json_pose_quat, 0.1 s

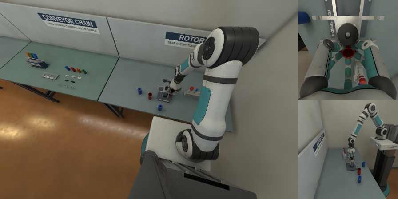R 501 102 939, 0 0 -100, 60 -80 0, 32, tips 0 -25 146, 24 -7 146, 14 19 145, -14 19 146, -22 -7 146. Base. Camera 2 202 1723, 41 10 -90, 24 -97 0
{"arm": {"position": [0.501, 0.102, 0.939], "rotation": [0.002, -0.949, -0.314, -0.002], "gripper": 0.032, "thumb": [0.000, -0.025, 0.146], "index": [0.024, -0.007, 0.146], "middle": [0.014, 0.019, 0.145], "ring": [-0.014, 0.019, 0.146], "little": [-0.022, -0.007, 0.146]}, "base": [0.000, 0.000, 0.000]}

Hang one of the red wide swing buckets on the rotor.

{"arm": {"position": [0.501, 0.102, 0.938], "gripper": 0.018, "thumb": [0.000, -0.019, 0.144], "index": [0.017, -0.005, 0.143], "middle": [0.012, 0.013, 0.143], "ring": [-0.010, 0.014, 0.143], "little": [-0.016, -0.007, 0.143]}}
